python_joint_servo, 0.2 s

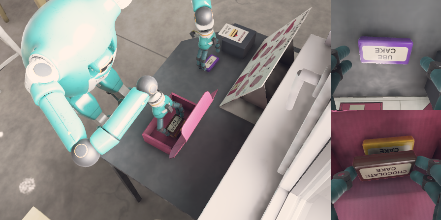R joints 95 49 -55 115 63 -96 -9, 522 -68 65, 32 6 -95, 1 100 6, 79, tips 0 -50 145, 12 48 147, -12 44 147. L joints 136 88 -119 118 91 -59 -42, 488 297 43, 14 -1 -99, 12 99 0, 101, tips 0 59 146, 12 -59 147, -12 -59 147. Torso joints 342. Base. Camera 916 -529 1185, -35 38 -86, 84 53 -11
right.servo_j([1.664, 0.861, -0.964, 2.000, 1.106, -1.679, -0.156])
right.gripper.move(0.079)
right.move_thumb(0.000, -0.050, 0.145)
right.move_index(0.012, 0.048, 0.147)
right.move_middle(-0.012, 0.044, 0.147)
left.servo_j([2.366, 1.541, -2.074, 2.067, 1.596, -1.024, -0.739])
left.gripper.move(0.101)
left.move_thumb(0.000, 0.059, 0.146)
left.move_index(0.012, -0.059, 0.147)
left.move_middle(-0.012, -0.059, 0.147)
torso.move(0.342)
base.move(0.000, 0.000, 0.000)

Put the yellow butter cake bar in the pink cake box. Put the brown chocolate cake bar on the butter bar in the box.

right.servo_j([1.630, 0.856, -0.988, 1.996, 1.062, -1.646, -0.157])
right.gripper.move(0.064)
right.move_thumb(0.000, -0.045, 0.145)
right.move_index(0.012, 0.042, 0.147)
left.servo_j([2.320, 1.522, -2.083, 2.064, 1.554, -0.981, -0.714])
left.gripper.move(0.096)
left.move_thumb(0.000, 0.058, 0.146)
left.move_index(0.012, -0.056, 0.147)
left.move_middle(-0.012, -0.056, 0.147)
